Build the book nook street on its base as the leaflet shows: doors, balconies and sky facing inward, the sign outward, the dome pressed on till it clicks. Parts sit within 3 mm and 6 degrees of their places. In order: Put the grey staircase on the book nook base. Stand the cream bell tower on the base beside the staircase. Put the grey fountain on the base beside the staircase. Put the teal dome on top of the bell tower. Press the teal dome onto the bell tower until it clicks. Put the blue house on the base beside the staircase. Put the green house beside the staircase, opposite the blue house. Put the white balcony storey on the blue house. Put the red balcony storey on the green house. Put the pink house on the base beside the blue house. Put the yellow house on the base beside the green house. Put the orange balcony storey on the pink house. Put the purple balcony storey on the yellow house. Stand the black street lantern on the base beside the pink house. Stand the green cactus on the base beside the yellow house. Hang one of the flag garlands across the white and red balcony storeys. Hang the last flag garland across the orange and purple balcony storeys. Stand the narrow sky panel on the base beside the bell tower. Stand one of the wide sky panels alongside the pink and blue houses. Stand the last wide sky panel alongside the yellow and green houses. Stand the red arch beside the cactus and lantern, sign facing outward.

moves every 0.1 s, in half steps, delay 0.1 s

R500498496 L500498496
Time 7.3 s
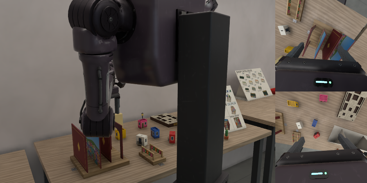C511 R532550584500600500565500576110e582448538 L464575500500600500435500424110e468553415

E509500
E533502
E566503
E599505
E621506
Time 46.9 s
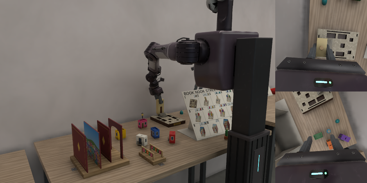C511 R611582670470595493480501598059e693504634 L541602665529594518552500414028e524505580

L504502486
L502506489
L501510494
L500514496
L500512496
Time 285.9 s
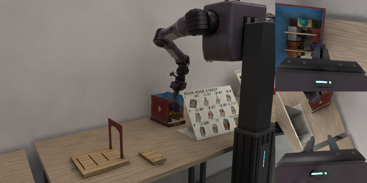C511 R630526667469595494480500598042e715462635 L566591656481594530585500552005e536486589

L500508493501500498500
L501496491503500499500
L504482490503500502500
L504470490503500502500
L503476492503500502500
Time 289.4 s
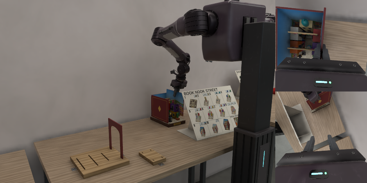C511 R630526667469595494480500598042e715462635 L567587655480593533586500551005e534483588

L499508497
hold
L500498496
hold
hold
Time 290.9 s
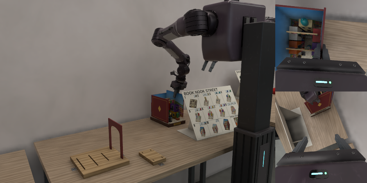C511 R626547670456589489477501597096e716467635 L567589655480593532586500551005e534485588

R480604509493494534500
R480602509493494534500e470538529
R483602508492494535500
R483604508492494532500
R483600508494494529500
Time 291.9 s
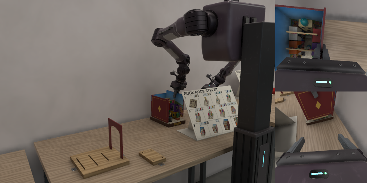C511 R618595676423558473467500595110e697492646 L567589655481593532586500551005e534485588

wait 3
L499498497
hold
L499502497
L499506497
L499510497
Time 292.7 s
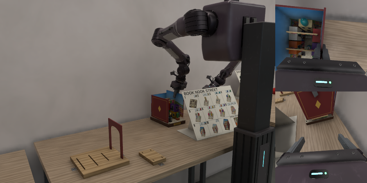C511 R618596676422557473468500595110e696494646 L567589655480593532586500551005e534485588

L500512496
L503508492
L504506490
L501508494497500498500
L498514496493500493500
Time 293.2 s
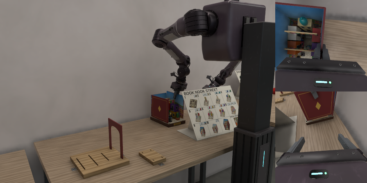C511 R618596676422557473468500595110e696494646 L567591655480592533586500551005e535486588

L497518498
L499522497497500498500
L500522496
L499522494
hold
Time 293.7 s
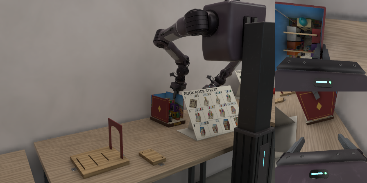C511 R618596675422557473468500595110e696494646 L567592656481594530586501551005e536487589

hold
L500508493501500498500
L501494491503500499500
L501480491503500502500
L501470491505500503500e496480502
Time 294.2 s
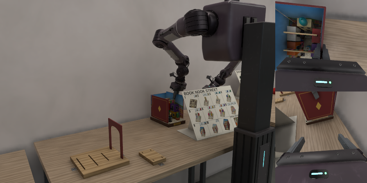C511 R618597676422557473468500595110e696494646 L567592656482593531586500551005e535486588

L503476492
hold
L499504497
L498512499
L499510497
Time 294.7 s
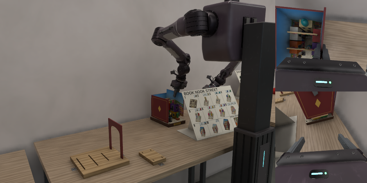C511 R618596675422557473468500595110e696494646 L567588655480592533586500551005e534484589

hold
hold
hold
L498500496
L497502498
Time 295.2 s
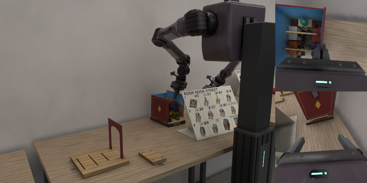C511 R618596676422557473468500595110e696494646 L567590655480592533586500551005e534485589

L497508498
L500512496
L503508492
L505504489
L503508492497500498500
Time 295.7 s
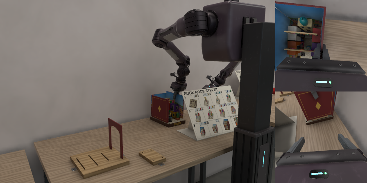C511 R618596676422557473468500595110e696494646 L567591655480592533586500551005e535486589

L498512499492500495500
L498518499
L499522497
hold
hold
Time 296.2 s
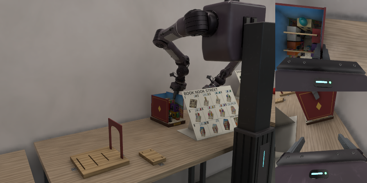C511 R618596675422557473467500595110e696494646 L566592656481593530586501552005e536486589

hold
L500508493501500498500
L500494493503500499500
L501480491503500502500
L503470492503500502500
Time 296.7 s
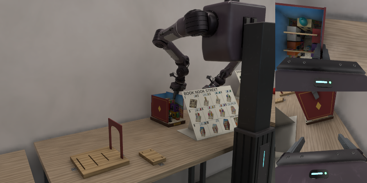C511 R618597676422557473468500595110e696494646 L566592656481593531586500551005e535486589

L503476492
L501490494502500501500
L499504497
L499512497
L499508497
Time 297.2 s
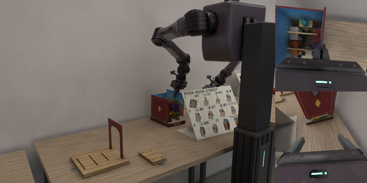C511 R618596676422557473468500595110e696494646 L567589655480592533586500551005e534485588

hold
hold
hold
L499502497
L500506500
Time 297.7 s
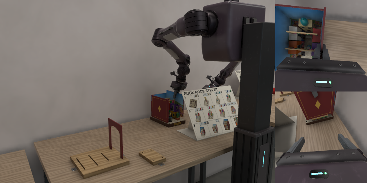C511 R618596676422557473467500595110e696494646 L567590655480592533586500551005e534485588

L501510498
L500512496
L501508491503500499500
L502502489
L500502496497500498500
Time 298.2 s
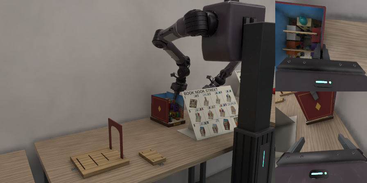C511 R618596676422557473467500595110e696494646 L567592655480592533586500552005e535487588

L496506502493500496500
R499498497 L496510502
L497512501497500498500
L497506501
L499502497500500500500
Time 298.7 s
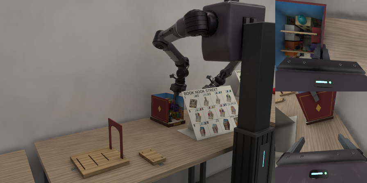C511 R618596676422557473468500595110e696494646 L567595656482594530586500552005e536488589

hold
hold
L498502499498500499510
hold
hold
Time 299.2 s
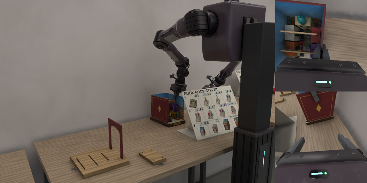C511 R618596675422557473468500595110e696494646 L567595656482594530586500552005e536488589

hold
R499496497 L499496497
R501486494502500497500 L500488496
R506474490504502490500 L500478496
R511460486509506475500 L499466494
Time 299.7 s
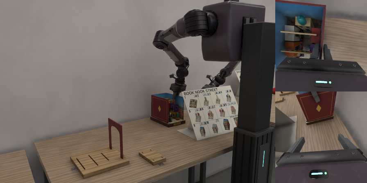C511 R618595675423559474468500595110e697493646 L567594656482594530586500552015e536488589

R519450481512508458500 L498456496
R525444475514510447500 L499448497e492464502
R530444471515510441500 L497444493500500500517
R529446473514508447500 L490444486
R524450477509506459500 L480452471
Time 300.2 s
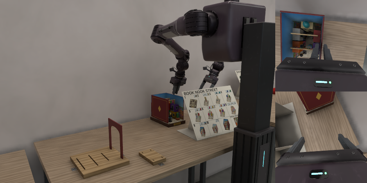C511 R624581670453588489476500597110e707477642 L566581655482594530586500551015e533480589

R518464483505504473500 L461468445498500499500
R509476489503502483500 L444480423497500498500
R504488493503502492500 L432488408495500497500
L429494399495500497500
R500498496 L428498396495500497500e428480422
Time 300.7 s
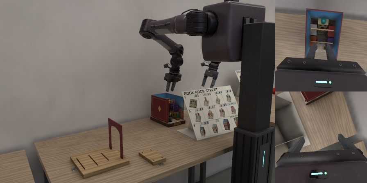C511 R628574667470595494480500598110e708473641 L551574634484595527586500551032e512472573

L430500397493500496500
L430500400492500495500
L429502399492498495500
L427500398492498497500
L429500399493500496500
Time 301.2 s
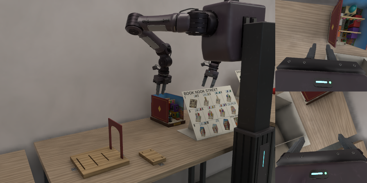C511 R628574667470595494480500598110e708473641 L533574609487597521585500552032e498469551

L430502397492500495500e472510374
L430500397492500495500
L429500399492500495500e498518367
L429500399492500497500e512518371
L430502397490498496500
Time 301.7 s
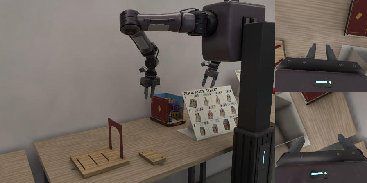C511 R628574667470595494480500598110e708473641 L514574582492599514585499552032e492471515

L429500399492498495500
L429500399493500496500
L430500400492500497500
L430500400492500497500
L429500402493500496500
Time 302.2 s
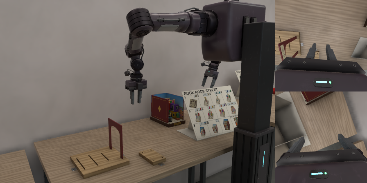C511 R628574667470595494480500598110e708473642 L494575554496600507585500552032e502474484

L430502400493500496500e537512452
L430504400495500497500
L433506404494500499500
L438510410494500499500
L452518430
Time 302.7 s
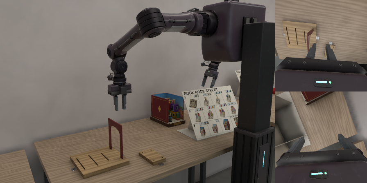C511 R628574667470595494480500598110e708473642 L475576528500600502585499552032e512476471

L465524450497498501500e498504503
L482524472
L495520490500500500500
L502512497
hold
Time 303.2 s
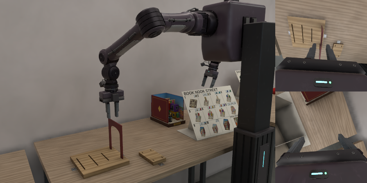C511 R628574667470595494480500598110e708473642 L468582518501600501585499553032e512476471

hold
hold
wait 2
R503500499 L506500501
hold
L504498500
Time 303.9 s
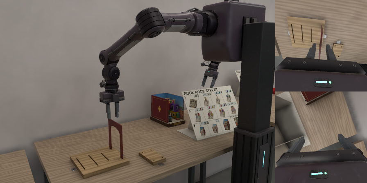C511 R628574667470595494480500598110e708473642 L468583519500600501585499553032e512476471

hold
hold
L500526500499500502492
L498554499
L498552499500502500500e469490535
L500534500e475492529
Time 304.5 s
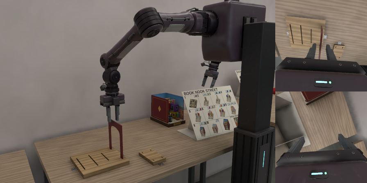C511 R628574667470595494480500598110e708473642 L468589519500600500585500553032e509476474

L503516499e485496517
hold
hold
hold
L500498500500500500476
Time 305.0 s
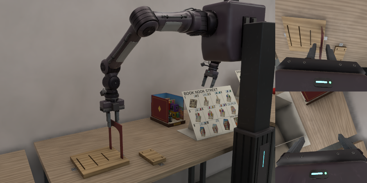C511 R628574667470595494480500598110e708473642 L468593519500600500585500552024e507474478

hold
hold
hold
hold
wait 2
L503488499
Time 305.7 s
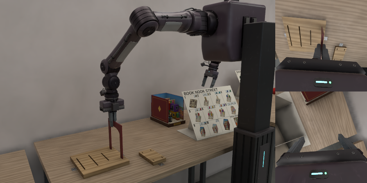C511 R628574667470595494480500598110e708473642 L467593519500600500585500552004e506475478

L504474500
L508458505500502500500
L518448513500506500500
L538452533500512500500
L558460558500518500500
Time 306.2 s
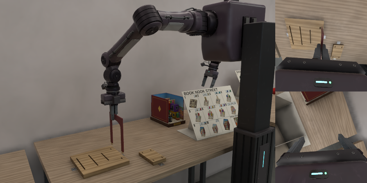C511 R628574667470595494480500598110e708473642 L470584521500600500587500549004e510474474

L572472573498524499500
L578484579498528499500
L580492580500530500500
L578496579500532500500
L577498576500534500500
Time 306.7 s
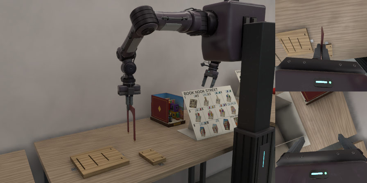C511 R628574667470595494480500598110e708473642 L490579542500600499597500526004e506474478

L579498578501536498500
L577498576501538498500
L577498576500538500500e462504592
Re496504502 L576498575500538500500e465498605
L574498577503540499500
